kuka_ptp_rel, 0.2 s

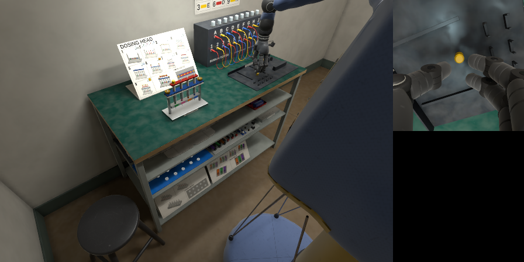R joints 113 66 -129 103 -71 5 -28, 682 -561 853, 0 0 -100, -89 45 0, 22, tips 0 -22 176, 15 23 178, -15 22 178. Torso joints 669. Base. Camera 26 554 1474, 54 -49 -68, -67 -74 -1

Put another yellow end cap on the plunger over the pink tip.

PTP_REL {A1 -1.42, A2 -0.06, A3 -0.02, A4 -0.27, A5 1.20, A6 -0.71, A7 -0.10}
GRIP(17.7)
SET_thumb({thumb_x 0.0, thumb_y -0.2, thumb_z 0.6})
SET_index({index_x 0.0, index_y -0.4, index_z -0.2})
SET_middle({middle_x 0.0, middle_y -0.9, middle_z -0.1})
